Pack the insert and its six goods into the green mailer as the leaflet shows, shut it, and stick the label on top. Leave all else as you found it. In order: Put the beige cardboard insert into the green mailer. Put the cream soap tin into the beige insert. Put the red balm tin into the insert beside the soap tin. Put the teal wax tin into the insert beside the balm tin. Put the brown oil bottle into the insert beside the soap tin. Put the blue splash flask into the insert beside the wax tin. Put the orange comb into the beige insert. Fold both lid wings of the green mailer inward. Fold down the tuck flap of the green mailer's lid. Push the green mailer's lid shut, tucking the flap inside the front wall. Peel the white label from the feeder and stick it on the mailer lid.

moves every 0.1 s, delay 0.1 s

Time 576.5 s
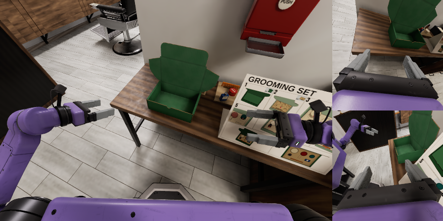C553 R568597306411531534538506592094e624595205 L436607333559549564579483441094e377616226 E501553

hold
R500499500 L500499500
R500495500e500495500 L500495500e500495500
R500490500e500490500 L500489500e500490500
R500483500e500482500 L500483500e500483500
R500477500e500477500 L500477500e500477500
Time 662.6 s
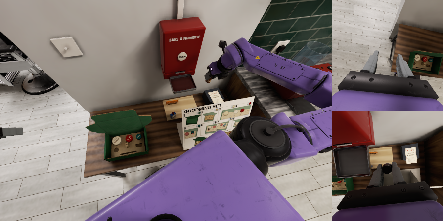C560 R551621369488591540596500529027e619571288 L348622293491591541598500521050e375554192 E468560

R428477485
R427479484
R427483482501499500500
R428486479
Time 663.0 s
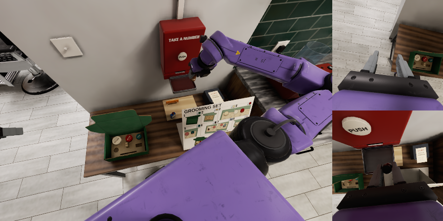C560 R531614365488591540596500529027e612572305 L348622293491591541598500521050e375554192 E468560

R428490476
R429494472e444507556 Le500500500
R430498469
R431502466
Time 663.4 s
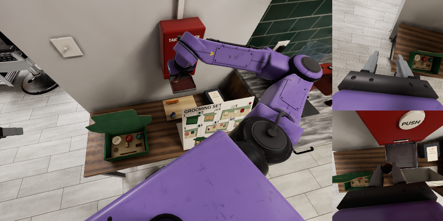C560 R506610357488591540596499530027e597573324 L348622293491591541598500521050e375554192 E468560

R433506463500499501500
R436510459
R439514456500498501500
R442518453e430508520
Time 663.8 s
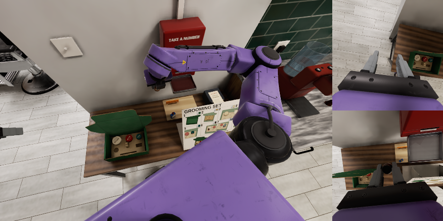C560 R485612345488591540595500530027e576575337 L348622293491591541598500521050e375554192 E468560

R445522451500498500500e429511514
R448526450
R450528450500498500500
R452532449
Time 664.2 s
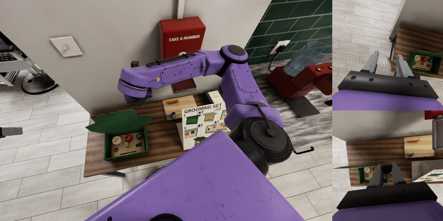C560 R468619330488591540595499531027e554577343 L348621293491591541598500521050e375554192 E468560

R454535450500498501500
R455538451
R456542453500498501500
R457544455
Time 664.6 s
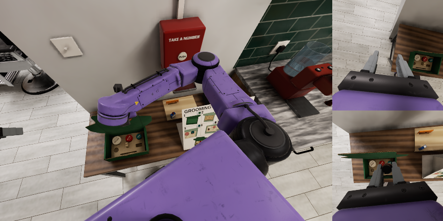C560 R453630315487591540595499533027e532582341 L348622293491591541598500521050e375554192 E468560

R458548458500497501500
R459551461500496501500
R461555464500495501500
R463558467499494501500e470541466
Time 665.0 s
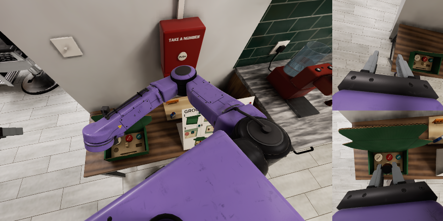C560 R440645301486590540594499535027e515590333 L348622293491591541598500521050e375554192 E468560

R466562471499493501500
R468565475499493501500
R472564481500493501500
R477558485500494501500
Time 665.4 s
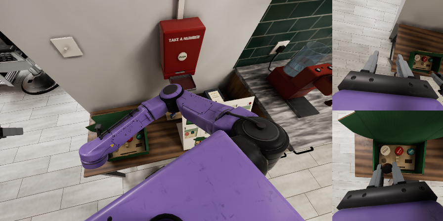C560 R429664292483591539591499541027e506602322 L348622293491591541598500521050e375554192 E468560

R485541491
hold
R498509499
hold
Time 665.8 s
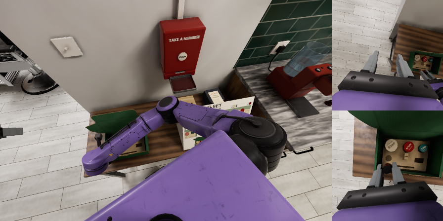C560 R424677289481590538589500545027e503611314 L348622293491591541598500521050e376554192 E468560

hold
hold
hold
R495512511
R491523520
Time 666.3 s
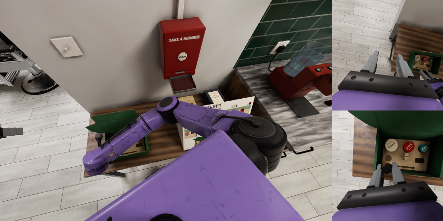C560 R424677289481590538589500545027e503611314 L348622293491591541598500521050e375554192 E468560

R489536525
R490542522
R494544514
R497541506
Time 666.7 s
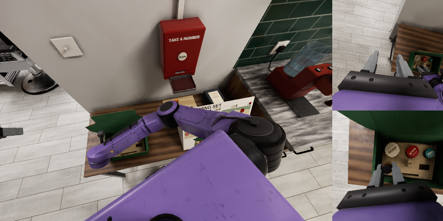C560 R421686295481591538589500545027e503615311 L348622293491591541598500521050e375554192 E468560

R500533502
R500526500
R500520500
R500517500
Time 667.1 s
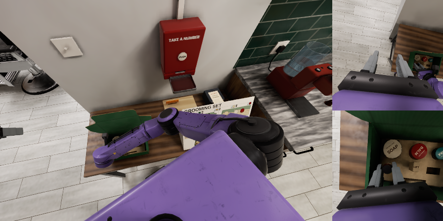C560 R420698297481591538589500545027e504619306 L348622293491591541598500521050e375554192 E468560

hold
hold
hold
hold
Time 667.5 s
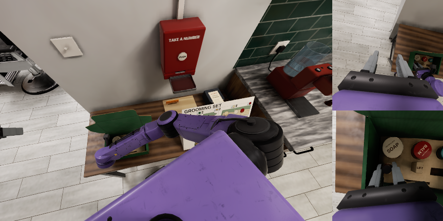C560 R420702297481590538589500545027e504621303 L348622293491591541598500521050e375554192 E468560

R500501500500500500510
R500501499500500500508
hold
hold
hold
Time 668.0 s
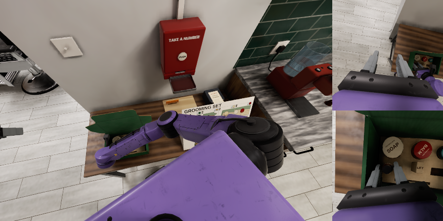C560 R420703297481590538589500545035e503621303 L348622293491591541598500521050e375554192 E468560

hold
R500482500 L514500509500501500500
R501464501 L528500518
R504448502500501500500 L543500529500503500500
R511445504500503500500e506479531 L552499534500503500500
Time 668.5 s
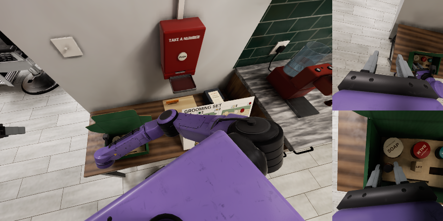C560 R420699297480590538589500545035e504620306 L351622296491591541598500521050e376553194 E468560

R523454506500509499500e511483529 L556499537500503500500
R536467509500517499515e516488527 L557500537500503500500
R547479512500523499500 L557500537500503500500
R553485514500526499500 L557500537501504500500
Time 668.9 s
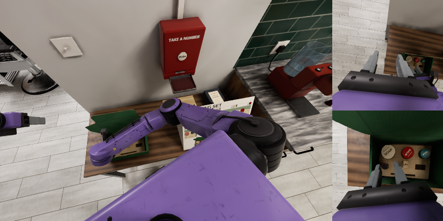C560 R424684297482590539591501541036e506614315 L364622305492591541598500518050e376548203 E468560

R556488514500526499500 L558500537
R557489514500526499500 L557500537501504499500
R558490513500527499500 L554500535
R558490513500527499500 L548500531500503499500
